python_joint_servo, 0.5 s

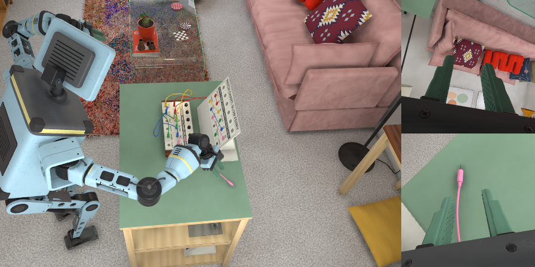R joints 114 50 -77 78 -131 86 80, 677 -461 856, 36 -43 -83, -79 -61 -3, 34. L joints 147 93 -79 137 -101 73 42, 457 380 1067, 81 -7 -58, 8 100 0, 34. Torso joints 310. Base. Camera 61 -1129 2350, 35 48 -81, 87 -48 8
right.servo_j([1.985, 0.865, -1.347, 1.362, -2.281, 1.507, 1.404])
right.gripper.move(0.034)
left.servo_j([2.563, 1.623, -1.380, 2.390, -1.758, 1.269, 0.740])
left.gripper.move(0.034)
torso.move(0.310)
base.move(0.000, 0.000, 0.000)

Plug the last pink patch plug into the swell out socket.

right.servo_j([1.967, 0.638, -1.372, 0.935, -2.346, 1.455, 1.443])
left.servo_j([2.563, 1.624, -1.380, 2.391, -1.758, 1.268, 0.740])
